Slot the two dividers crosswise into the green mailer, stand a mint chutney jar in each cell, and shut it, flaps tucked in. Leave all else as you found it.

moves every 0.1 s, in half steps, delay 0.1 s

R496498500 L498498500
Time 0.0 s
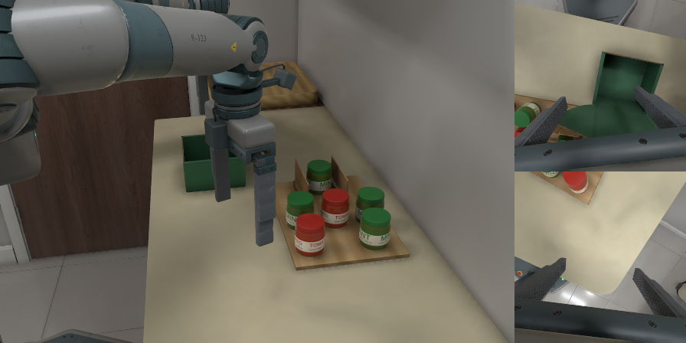C528 R494607417500600500547500411128e442522351 L477614529500600500454500589128e433557601

B498496500
B495485500
B490471500
B485458500
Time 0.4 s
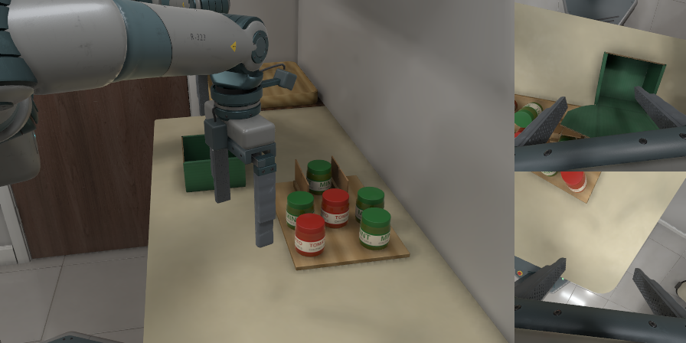C528 R494606412500600499546500411128e442522345 L478614524500600500453500589128e434557595

B481449499
B479444499
L498498500 B479444499
B481450500
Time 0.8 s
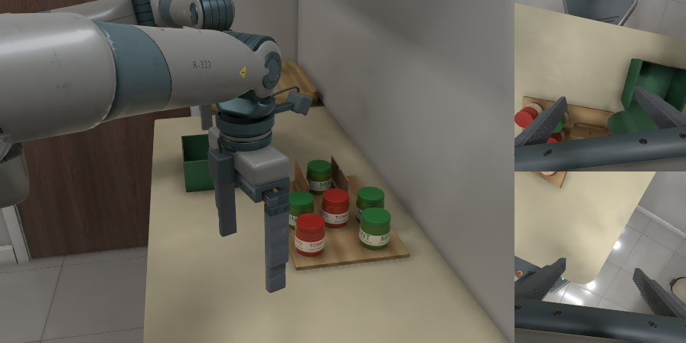C528 R497607386500600500546500411128e445522321 L481613498500600500454499589128e438557571

B485460500
B490473500
B496487499
hold
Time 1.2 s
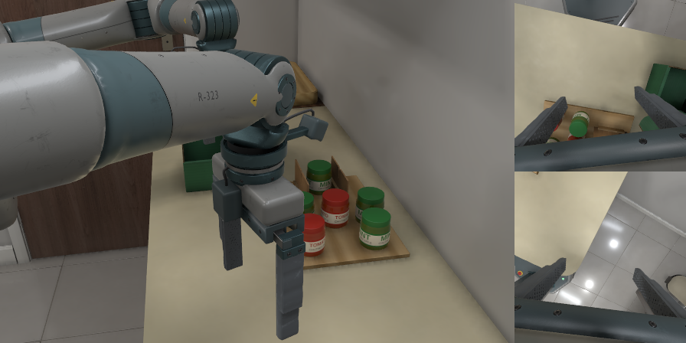C528 R499607372500600501546501411128e447522308 L483614485500600501454499589128e439557558

hold
hold
hold
hold
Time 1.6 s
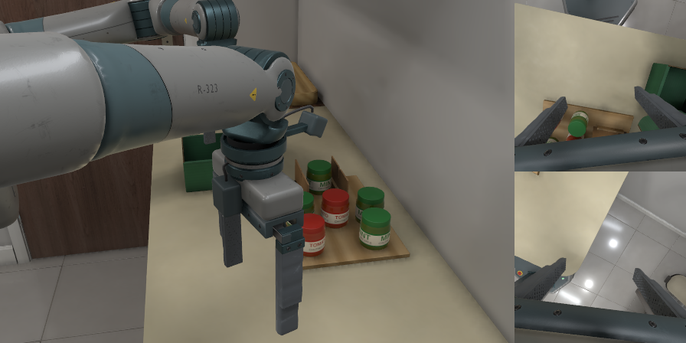C528 R499607374500600500546500411128e447522308 L483614486500600500454500589128e439557558

hold
hold
hold
hold
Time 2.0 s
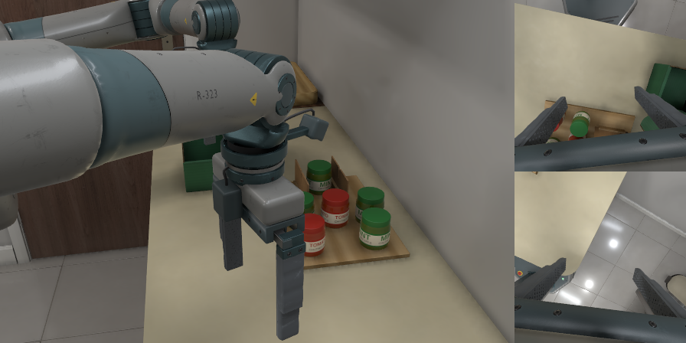C528 R499607373500600500546500411128e447522308 L483614486500600500454500589128e439557558

L496498500
hold
R498498500
hold
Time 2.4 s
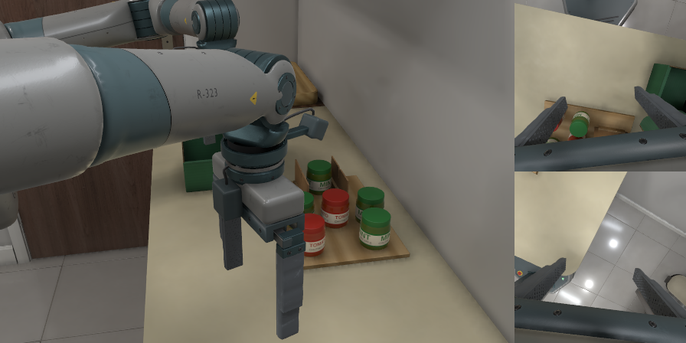C528 R499607373500600500546500411128e447522308 L483614485500600500454500589128e439557558

hold
R498500500502504500500
R498502500504506500500
R500506502506510501500e501520490
R502508502508512501500
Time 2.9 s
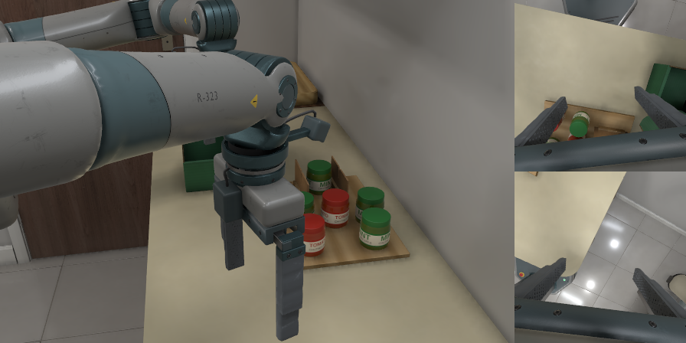C528 R499608373500600502544502410128e447523307 L483614486500600500454500589128e439557558

R504510504510516501500e501534484
R505512506512518503500e500540482
R507514509514522503500e502548480
R507518511516524505500e504552482
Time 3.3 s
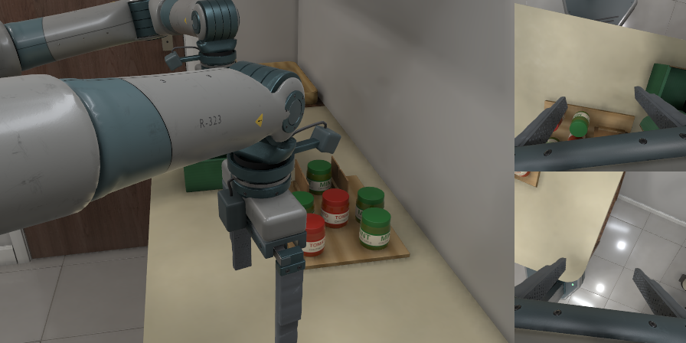C528 R501610374499600509534509406128e446529304 L483614486500600500454500589128e439557558

R509522513518526504500e502552482
R512524517521526506500e507560483
R512526523521528508500e511566485
R515526529521528510500e515570487
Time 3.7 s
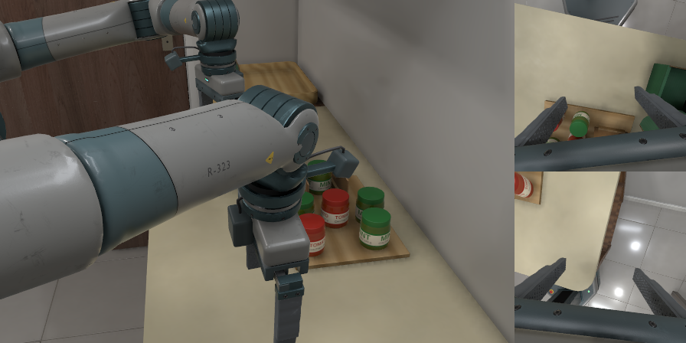C528 R503614377497598521518521404128e446539301 L483614486500600500454500589128e439557558

R517528535521528510500e519574490
R518528543523528512500e524578494
R521528550523528512500e530576501
R521528556521528514500e535576505
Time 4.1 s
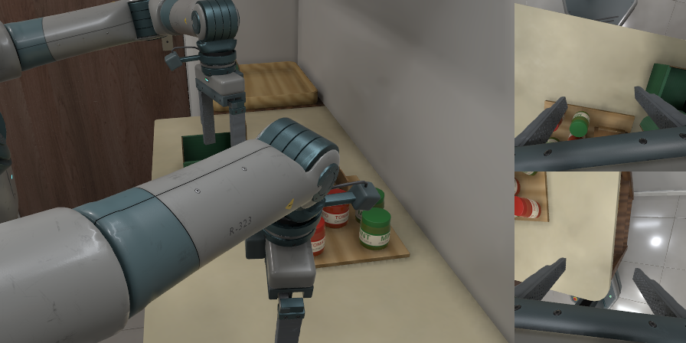C528 R506619383495594535500535406128e450551300 L483614486500600500454500589128e439557558

R524526562522528516500e543578512
R524524570520526518500e548574518
R525520576520524518500e553566525
R526518582518522518500e555560531
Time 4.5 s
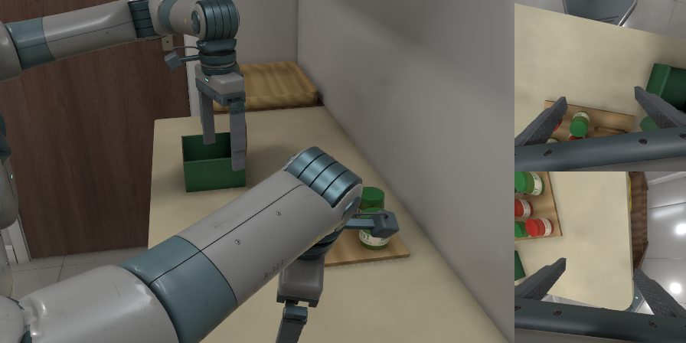C528 R511624395492588547481545413128e457563302 L483614486500600500454500589128e439557558

R526514586516520519500e560554537 Le500500498
R526512588514518519500e564548540
R526506590512518519500e566538546
R524502592510516519500e567526550
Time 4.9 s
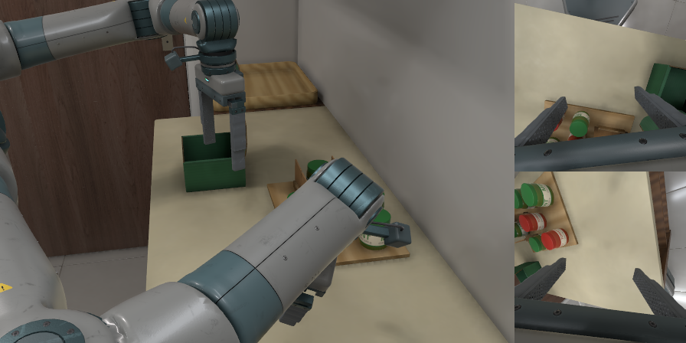C528 R516627409487582556466549420128e467571309 L483614486500600500454500589128e439557558

R525496594508516517500e565518552
R522492592503514516500e565510556
R522490588501514514500e564502558
R522488584499512514500e564492562
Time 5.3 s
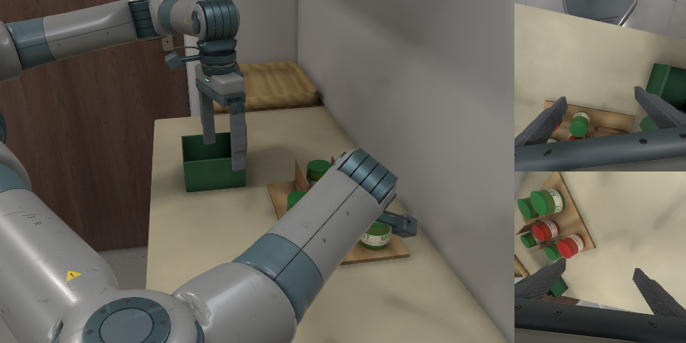C528 R520626425484579559454547425128e478573319 L483614486500600500454500589128e439557558

R519486581499512512500e558484559
R521482576497512510500e556478561
R518480571495512509500e552472560
R520478564493512507500e547468558
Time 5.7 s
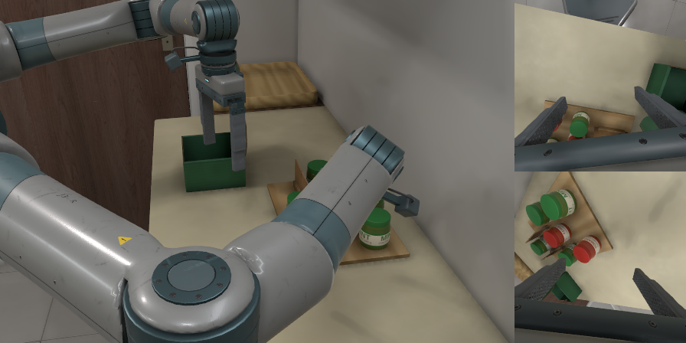C528 R524624439482579559445542428128e488570329 L483614486500600500454500589128e439557558

R517478559492512505500e541462556 Le502504498
R519476553492512505500e537460553 Le502506498
R518476547492510503500e533460551
R518478541492510503500e528460548
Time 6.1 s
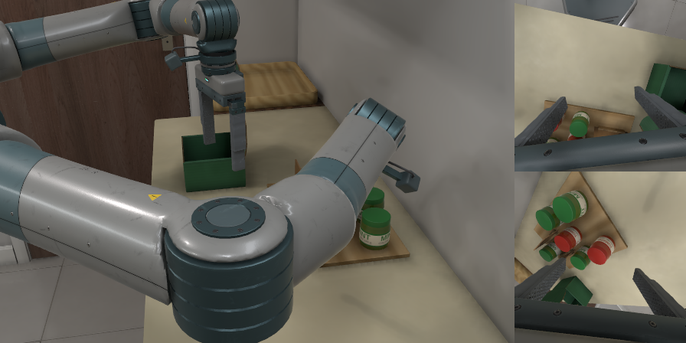C528 R528621448483581557439537430128e494563338 L483614486500600500454500589128e439557558

R517478535492510501500e524460544
R515480529494510501500e520464538
R514480525494508499500e515466533
R512482521494508499500e513472529
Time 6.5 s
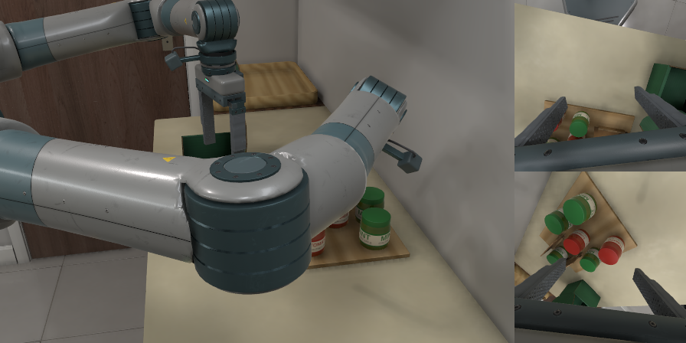C528 R531618453486583554435533432128e497556344 L483614486500600500454500589128e439557558

R510482517496506498500e510476525
R507486513496506498500e508482519
R505490510e505488514
R503492506e505488514
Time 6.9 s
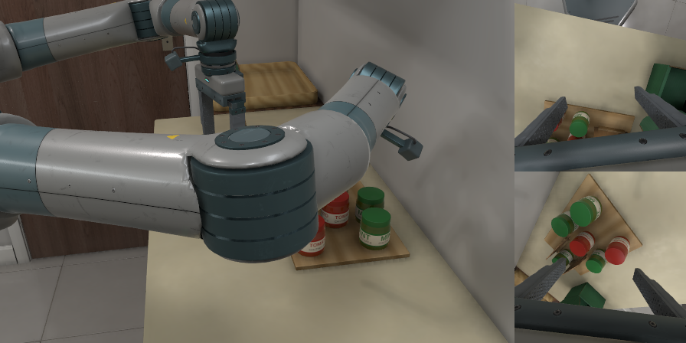C528 R533615456488584552433532433128e498552347 L483614486500600500454500589128e439557558

Re503498506
hold
hold
hold
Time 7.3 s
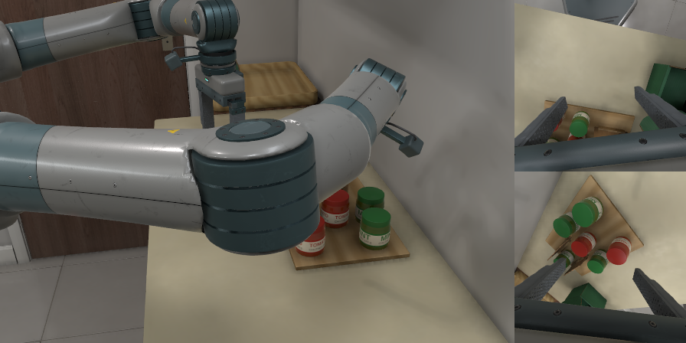C528 R533615456489584552433532433128e498552347 L483614486500600500454500589128e439557558

hold
hold
hold
R494496501
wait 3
R499498506500502502500 L506500503502474500500
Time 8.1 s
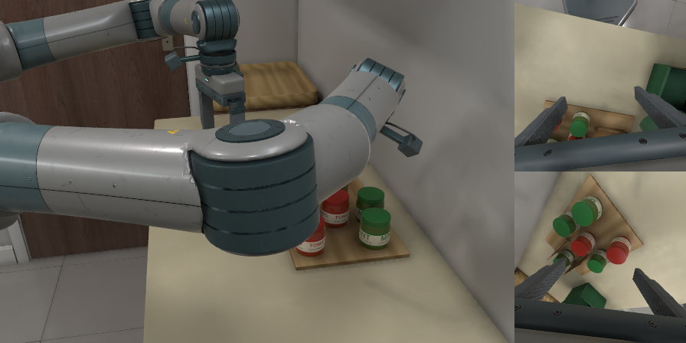C528 R533615456488584552433532433128e498552347 L483614486500600500454500589128e439557558

R501498510500504502494 L517504509502448498488
R503500516502506504500 L525506510504426498500
R504502518502508504484 L527508512504418498487
R504502520503508506500 L529508511504414498500
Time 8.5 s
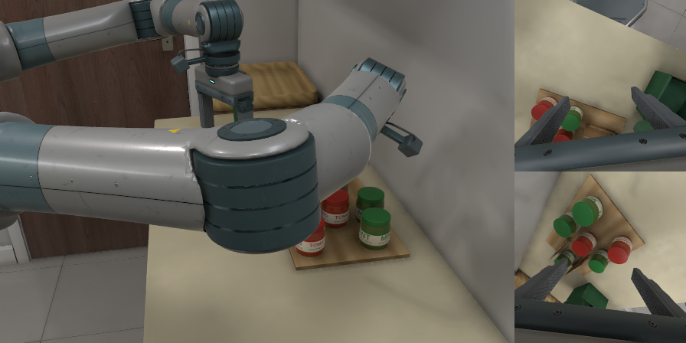C528 R534615458488584553431531435112e499552348 L486615487500600502430499571104e440557556

R506502522503508506489 L529508511504414496487
R506502524505508506500 L529508513504414496500
R508502523505510506490 L527508514504412496490
R508502525505510506500 L527508514504412496500
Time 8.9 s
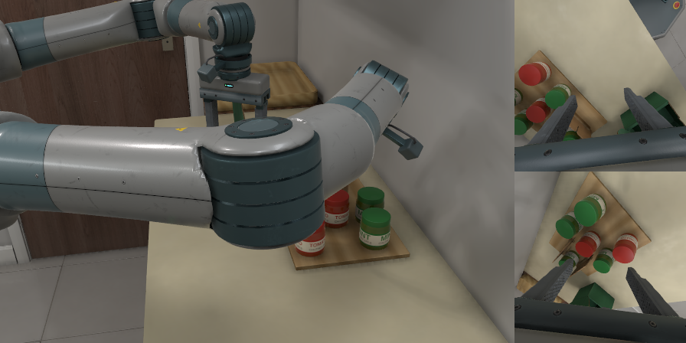C528 R535616461488583555426530439091e500553351 L492616489500600504404499527080e441556554

R509502527505512506489 L529508511503412494491
R509504531505512508500 L529508511503414494500
R511506533505514510490 L529508511503414494494
R513508537505514510500 L527508512503412494500
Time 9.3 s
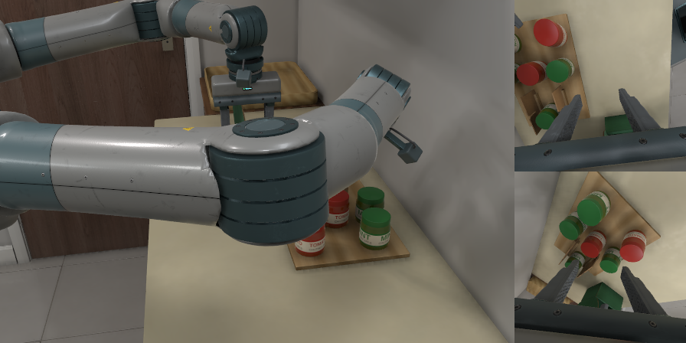C528 R537617466488581558421528445070e502554354 L497618491500600506403502475064e443556552

R514508539505514510493 L527508512503412494497
R514508539505514510500e515508537 L527510512505412491500
R514508539507514509497e513506533 L527510512505414491500
R516510539507514509500e513510533 L527510512505414491500
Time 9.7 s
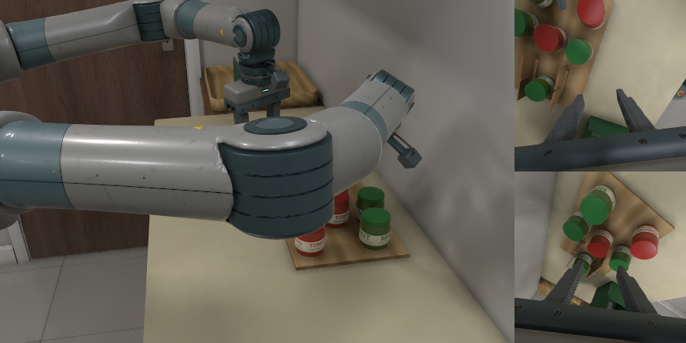C528 R540619472488578561415524453060e504555359 L502620493500600509429506430062e444556549

R514510539507516511500 L527510512503414490500
R514514539505516512500 L527510512505412489500
R514514539505514512500 L527510512505412489497
R513514537505514512500 L527510512505414489500
